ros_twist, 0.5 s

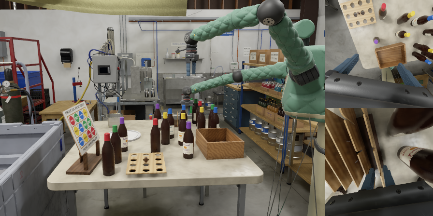R 957 -282 121, -1 0 -100, -94 -33 0, 24. L 726 419 546, 0 0 -100, 0 -100 0, 110. Base. Camera 281 2020 667, 36 -91 -20, -93 -37 -1

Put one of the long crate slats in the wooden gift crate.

right_twist: {linear: {x: -0.001, y: -0.001, z: -0.097}, angular: {x: 0.00, y: 0.00, z: 0.00}}
right_gripper: {position: 0.024}
left_twist: {linear: {x: -0.001, y: 0.000, z: 0.000}, angular: {x: 0.00, y: 0.00, z: 0.00}}
left_gripper: {position: 0.110}
cmd_vel: {linear: {x: 0.000, y: 0.000}, angular: {z: 0.000}}
